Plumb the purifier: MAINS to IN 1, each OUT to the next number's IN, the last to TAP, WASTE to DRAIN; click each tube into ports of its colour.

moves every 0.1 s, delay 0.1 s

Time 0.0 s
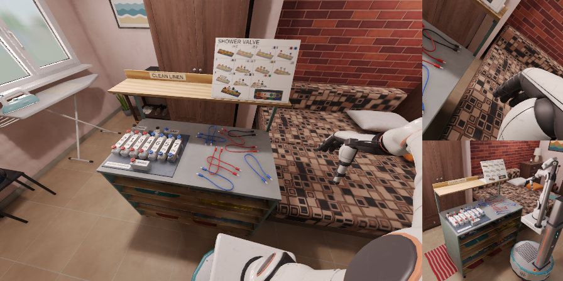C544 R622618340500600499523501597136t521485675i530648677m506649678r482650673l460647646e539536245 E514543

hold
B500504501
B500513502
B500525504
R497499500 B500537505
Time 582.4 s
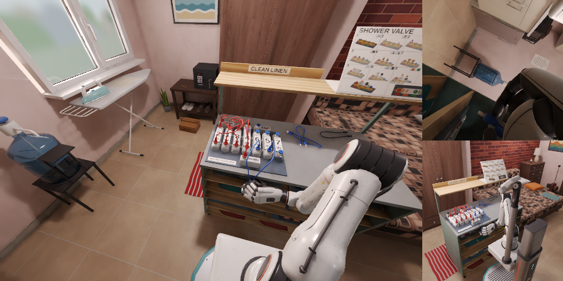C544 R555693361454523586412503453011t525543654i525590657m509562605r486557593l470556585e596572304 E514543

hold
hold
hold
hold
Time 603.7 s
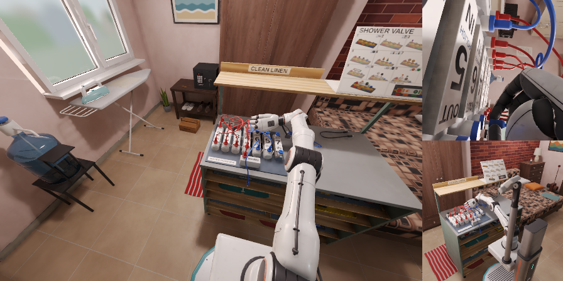C544 R563652440441550563422484440000t519553653i526580657m509563589r485561580l469559572e583603329 E514543

R499505499499500500500t509522489i505477486
R499506500498500499500t509523489i505477485
R498506500497500498500
R499504500499500500500
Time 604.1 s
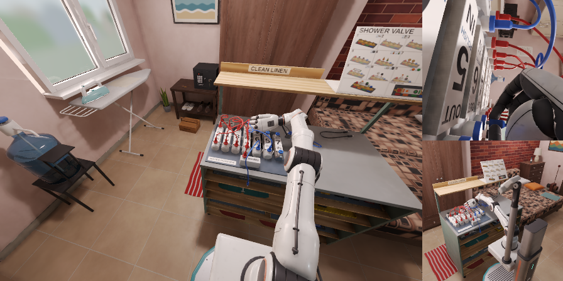C544 R563652440441552562422483440000t519553653i526580657m509563589r485561580l469559572e583604329 E514543

R500505499501500503500
R500505498503500504500
R500505498503500502500
R499505499501500499500
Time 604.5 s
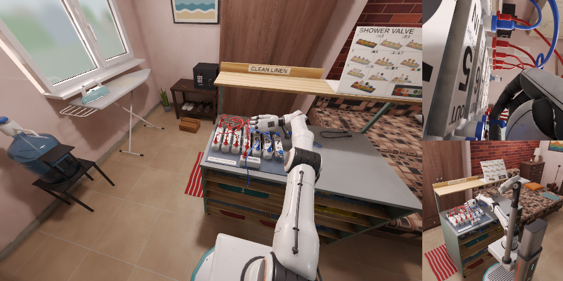C544 R563653440440548563422482440000t518553653i526580657m509563589r485561580l469559572e584605329 E514543

R499504499499500498500
hold
hold
R499506499t509525487i505475484
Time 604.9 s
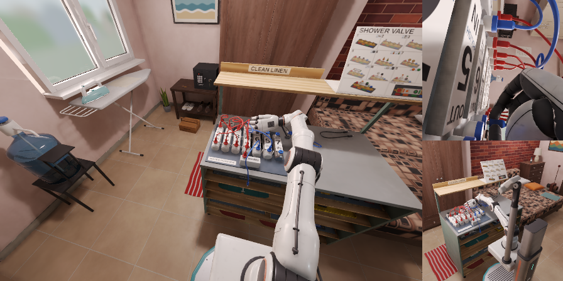C544 R563653440440550563422483440000t518553653i526580657m509563589r485561580l469559572e584604329 E514543

R499508499i505474484
R499509499
R499510500t510525487
hold
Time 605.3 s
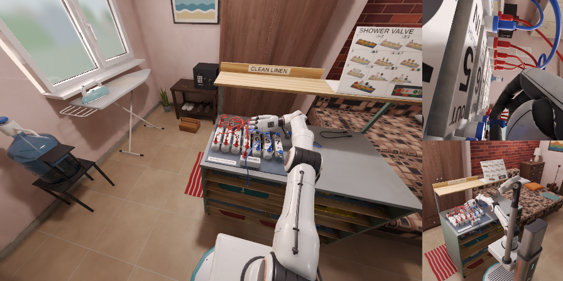C544 R563653440440550563422483440000t517553653i526580657m509563589r485561580l469559572e584604330 E514543

hold
R500504499
R500499499
R500499499
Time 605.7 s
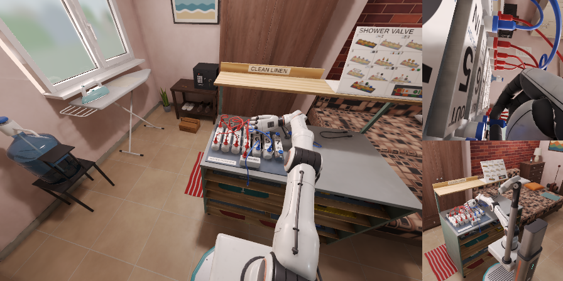C544 R563653439441550563422483440000t517553653i526580657m509563589r485561580l469559572e584604329 E514543

R500499499500500500500
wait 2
Rt509523488i504477485m500500501l500500501
Rt508511494i502489492m500499507r500498505l502497503
Rt507498499i499503498m500501510r501497512l502496507
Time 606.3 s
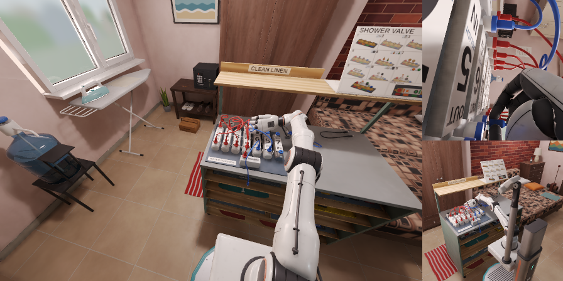C544 R563653439440550563422483440000t518553654i527580657m509563590r485561580l469559573e584604329 E514543

Rt506493501i498508500m499499513r500499508l501497510
Rt505493501i498507500m499499510r500499506l500499508
Rt503493502i499506501r500500505
Ri500501500m500500502r500500506l501500502
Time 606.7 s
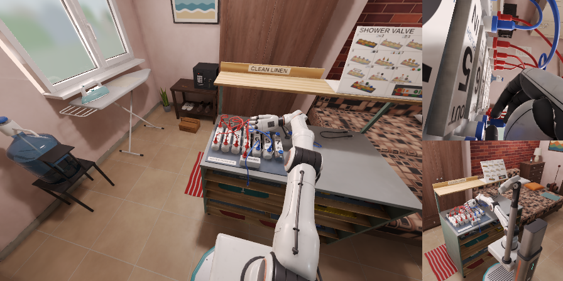C544 R563653439440550563422483440006t524547654i525588656m509562605r486557591l469555584e584604329 E514543

Rt502496502r500500507
R499498499
R498494500501500499500
R498491500502500498500t500500501
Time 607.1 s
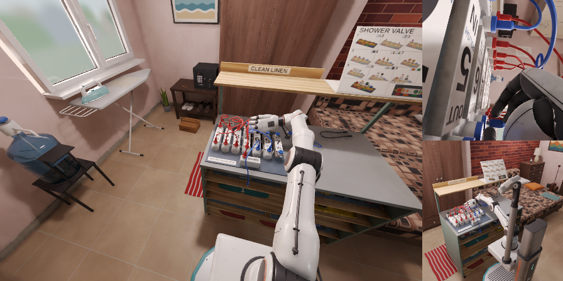C544 R563652439441550563422483440010t526544655i525588656m509562605r486557596l470555584e584604329 E514543

R498488500502500498500t499502499
R498488500501500498500
R497489501501500498500t499502499r500501500
R497491500501500498500
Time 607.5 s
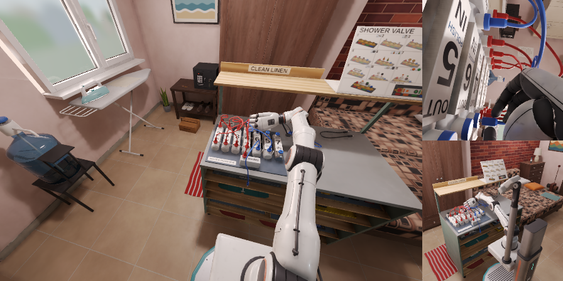C544 R563648440442550564422486439008t525545655i525588656m509562605r486557597l470555584e583601329 E514543

Rr500500499
R500499499r500500498
hold
R500499499r500500498
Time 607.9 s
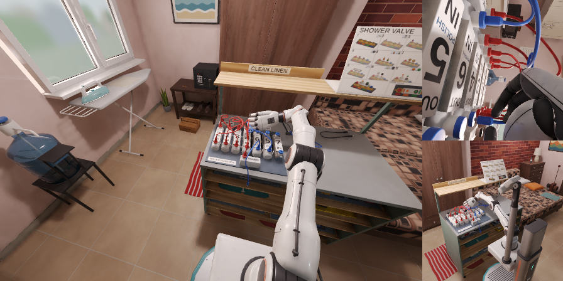C544 R563647440442551564422487439007t524546654i525588656m509562605r486557595l470555584e582600328 E514543

hold
R500498500
R500497500
hold
hold
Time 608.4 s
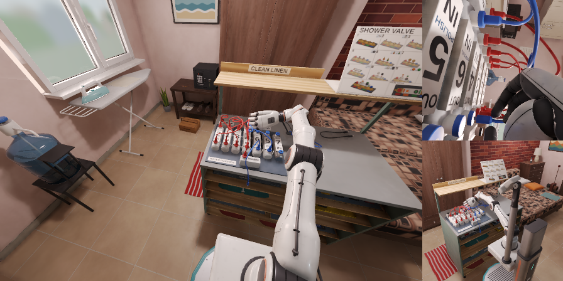C544 R563646441442551564422487439007t524546654i525588656m509562605r486557594l470555584e582600329 E514543

hold
Rt500504500i500495500
hold
Rt500504500i500495500
Rt500503500i501495500
Ri501495500
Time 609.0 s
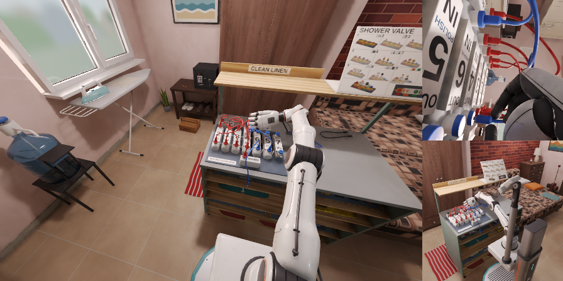C544 R563646441442551564422487439001t525550654i525584657m509562605r486557594l470555584e582600329 E514543

Rt500503500i501494500
Rt500503500i500500499
Rt500504500
Rt500499500i500498499
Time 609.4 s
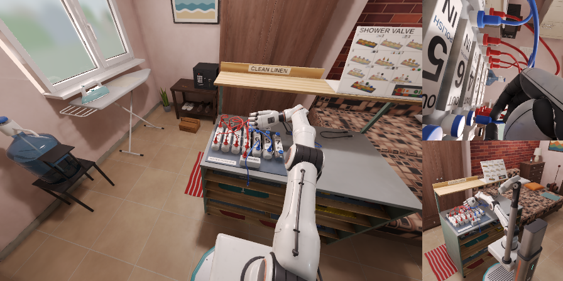C544 R563646441442551564422487439000t524553655i526582657m509562605r486557594l470555584e582600329 E514543

Rt500500499i500494498m500500499r500500498l500500499
Rm500499495r500500496l500500497
Rt501502499i501495498r500500496l501500496
Rm500500495r500500496l501501496
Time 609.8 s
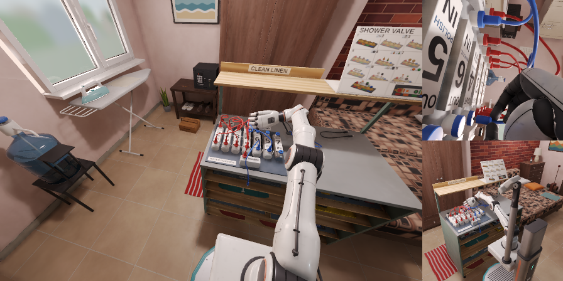C544 R563646441442551564422487439000t524553654i526580657m509561602r486557592l470555582e582600329 E514543

Rm500500496r500500496l501501496
Rm500500496r500500496
Ri500496498m500501496r500501496l500501497
Rm500501497
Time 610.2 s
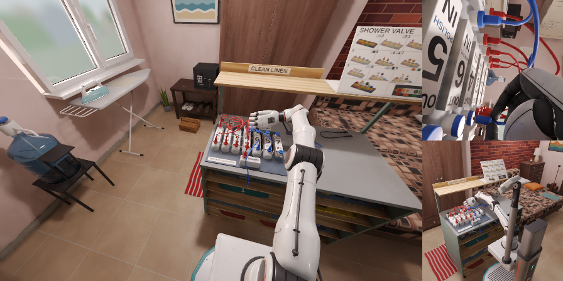C544 R563646441442551564422487439000t525553654i526579657m509561597r486557587l470556578e582600329 E514543

R500502499t501508497i502491496m500501498r499502498l500501499
R500506499t502516492i503484491
R501510500t504524486i505476485m500501499r499502498l500501499
R501516500t505529482i506472481m500501497r500501497l500501498
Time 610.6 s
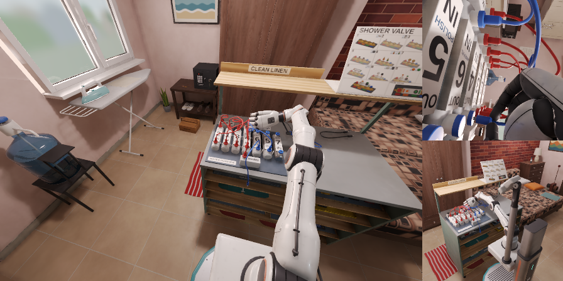C544 R563647441442551564422488439000t524554654i526578656m509562594r486558584l470557576e582600329 E514543

R500520499m500501497r500501497l500501497
R500523499t506529483m500501497r500501497
R501522499l500501498
R501524499r499502498
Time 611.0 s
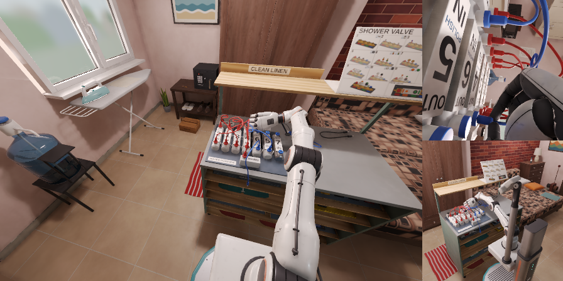C544 R563649441442550564422488439000t522555653i526578655m509563591r486560581l469559573e583602330 E514543

R501525500
hold
hold
R501516500
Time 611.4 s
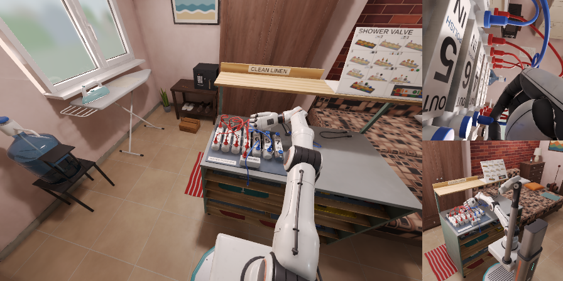C544 R563649442442550564421487439000t521556653i526578655m509564590r485561580l468560572e583603330 E514543

R501507500
R501501499501500500500
R501496499
R501495499
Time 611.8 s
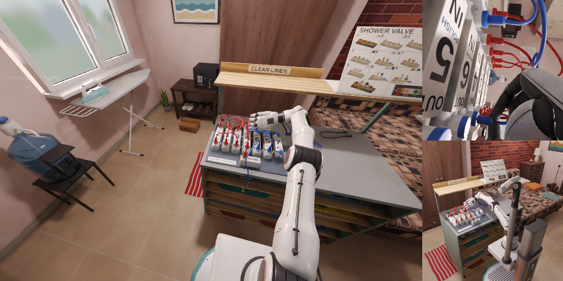C544 R563648441443551564421488440000t521556653i527577655m509564590r485561580l468560572e582601329 E514543

hold
hold
R500499498500500500500
Rt508528483i506472482m500500499
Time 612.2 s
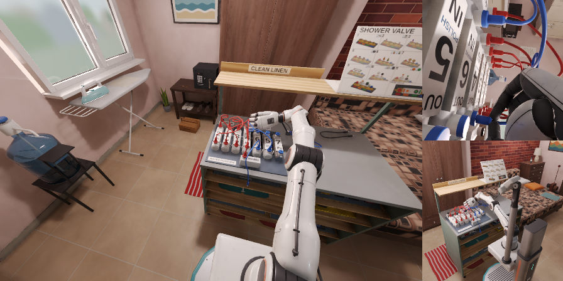C544 R563648441443551564421488440000t521556653i527577655m509564590r485561580l468560572e582600329 E514543

hold
hold
Rt508527483i506474482m500500501
Rt506514491i503487491m500500503r500499502l501498503
Rt504494500i500506498m500498510r501497508l501497508
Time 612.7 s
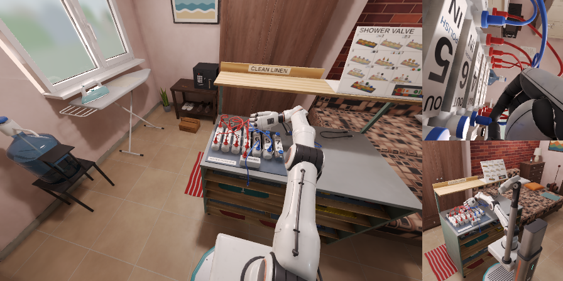C544 R563648441443551564421488440000t521556654i527576656m509564590r485561580l469559573e582600329 E514543

R500499499t503485501i497516501m500496512r501496512
Rt503483502i496517502m500498513r500498510
Ri497513502m499501511r500499508l501500502
Rt500496500i499503500l500500502
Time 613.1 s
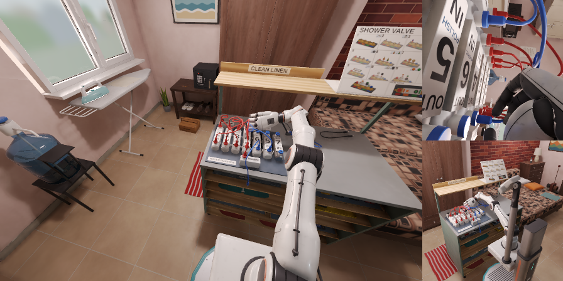C544 R563648441443551564421488439016t525540655i524594657m509560605r486557593l469557580e582600329 E514543

Rt500501500i500499500m500503505r500500504l500500502
R501496497l500500502
R506492493t500501500m500502502r499500500l501500502
R511487488501500500500m500501501r499500498
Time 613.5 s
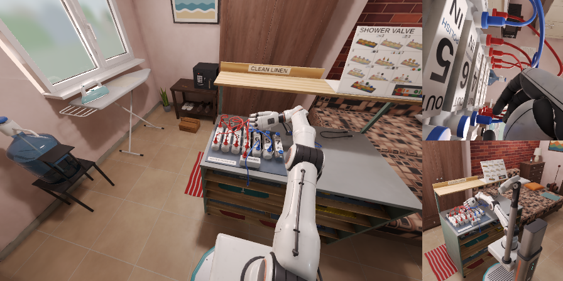C544 R564647439443551564421488439016t524540655i524594657m509562609r486557596l469556583e583599328 E514543

R516484482m500501500l501499501
R520485479m500501499r500501499l500499501
R524490479r500501499
R526496480m500501499
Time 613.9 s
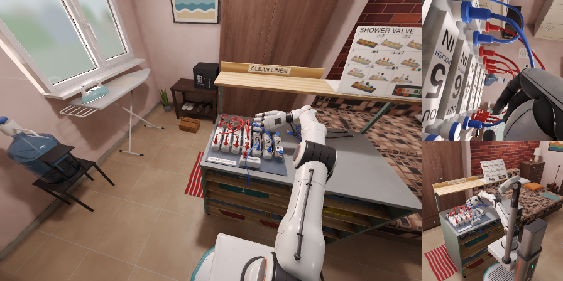C544 R571642433443550565421488440016t524540655i524594657m509563608r486557594l470556584e585592324 E514543

R528499481m500500499
R527500482m500499498
R527500482
R523500485
